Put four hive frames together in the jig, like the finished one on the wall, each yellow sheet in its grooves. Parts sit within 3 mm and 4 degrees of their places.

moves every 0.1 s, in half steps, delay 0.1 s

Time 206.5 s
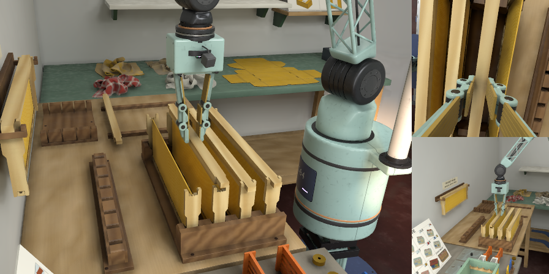C525 R495608485500600500405500470024e565437525

R500518500
R500512500
R500508500
R500504500
R500504500
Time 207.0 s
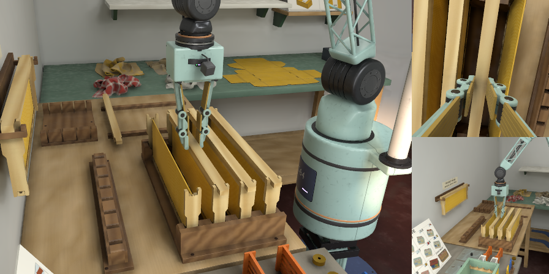C525 R495612485500600500405500470024e562438523

hold
R500504500
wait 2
R500502500500500500511
hold
R500500500
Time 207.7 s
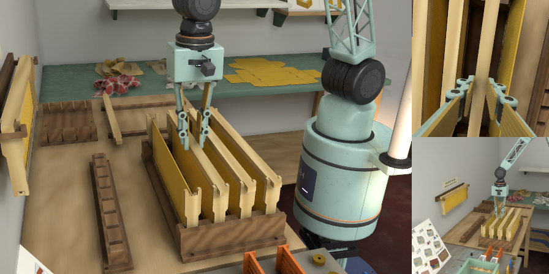C525 R495613485500600500405500470029e562438523

R500496500
R500484500
R500472500
R499462502
R495458509
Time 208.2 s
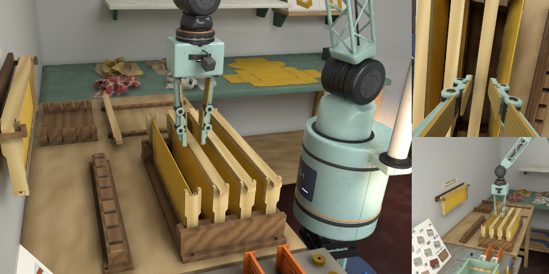C525 R495609485500600500405500470035e564437524

R481466527
R465476552
R449490574
R440498588
R435504592
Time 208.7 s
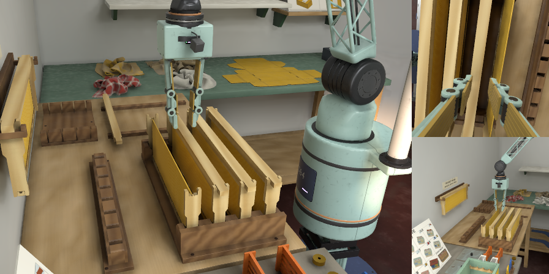C525 R488602497500600499405500469035e566436531

R435508592
R437510593
R436510595
R436512595
R438514594
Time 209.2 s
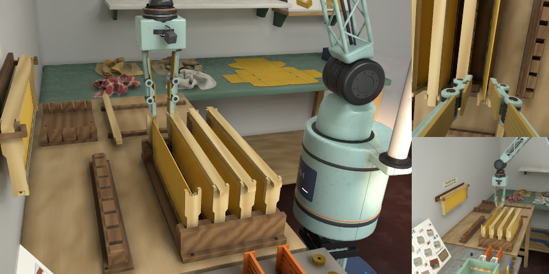C525 R471604522501600498405500469035e556438540

R437516593
R437516593
R435516592
R435516592
R437518593
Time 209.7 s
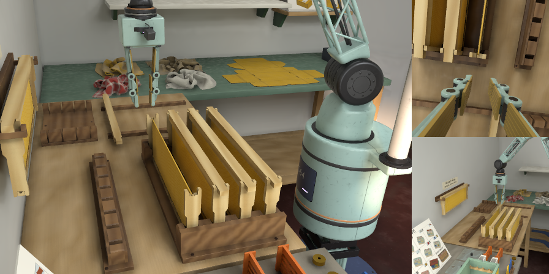C525 R455608546501600498405500469035e543443550

R437520593
R437522593
R437522593
R437524593
R437528591
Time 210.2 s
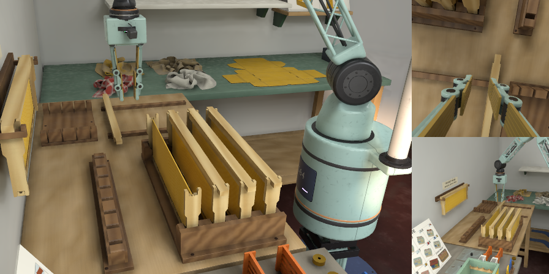C525 R440612571501600498405501469035e530451562

R436532589
R438536589
R440542588
R443550585505500504500
R450558572
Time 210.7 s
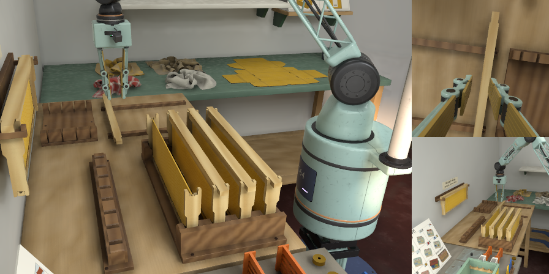C525 R424621594502600498405501469035e515463575

R459564556
R475556532
R487542515
R499522504
R500508500
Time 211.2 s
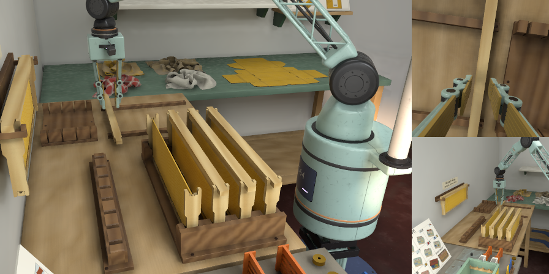C525 R417634605501600499405501469035e505474582

hold
hold
R498508499
R498518499
R498532499
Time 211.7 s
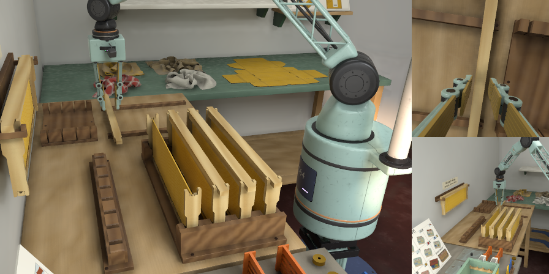C525 R417636605500600500405500469035e504474582

R500538500
R501534498
R503524499
R500512500
R500506500500500500465
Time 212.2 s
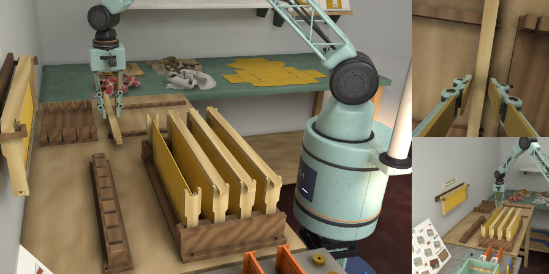C525 R417643604500600500405500469035e501478583

R500504500
hold
R500502500
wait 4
R500488500
R503470497
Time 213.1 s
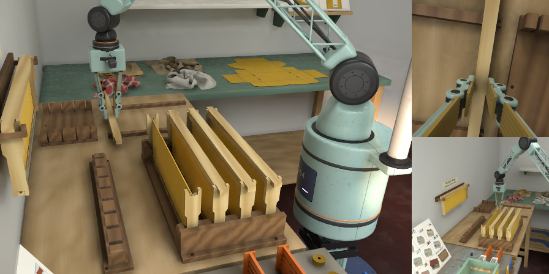C525 R417644604500600500405500469024e500478583

R509442486
R516424469
R527418450
R537424432
R543434419
